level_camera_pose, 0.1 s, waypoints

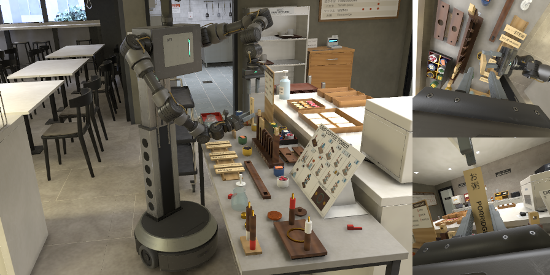R 221 596 1958, 90 -33 29, 30 0 -95, 35. L 232 470 1962, 0 100 0, -95 0 -30, 34. Base. Camera 855, -1 35 94, 100 3 0
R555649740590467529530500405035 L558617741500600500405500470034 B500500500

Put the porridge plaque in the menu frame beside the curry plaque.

R557649740591468528530500404000 L558617740
